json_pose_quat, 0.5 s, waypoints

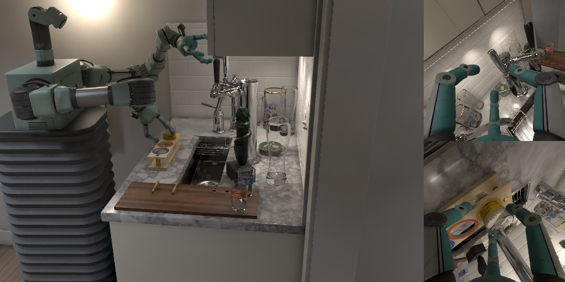R 435 122 94, 57 26 -78, 70 35 62, 66, tips 0 -53 147, 32 14 152, -33 14 153. L 617 178 410, 78 -59 -21, -60 -80 1, 61, tips 0 38 147, 33 -19 147, -33 -19 146. Base. Camera 681 -1472 678, -3 93 -37, 100 3 -2
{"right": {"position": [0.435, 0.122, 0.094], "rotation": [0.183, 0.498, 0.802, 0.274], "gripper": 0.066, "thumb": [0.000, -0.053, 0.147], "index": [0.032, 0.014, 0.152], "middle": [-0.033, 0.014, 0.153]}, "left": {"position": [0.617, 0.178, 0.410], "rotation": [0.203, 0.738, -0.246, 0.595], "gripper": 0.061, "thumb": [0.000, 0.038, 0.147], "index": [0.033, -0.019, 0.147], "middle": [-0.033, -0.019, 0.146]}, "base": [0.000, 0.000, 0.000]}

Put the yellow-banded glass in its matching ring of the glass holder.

{"right": {"position": [0.434, 0.121, 0.093], "gripper": 0.052, "thumb": [0.000, -0.052, 0.147], "index": [0.018, 0.011, 0.150], "middle": [-0.019, 0.012, 0.151]}, "left": {"position": [0.617, 0.177, 0.410], "thumb": [0.000, 0.038, 0.146], "index": [0.034, -0.019, 0.147], "middle": [-0.034, -0.019, 0.147]}}
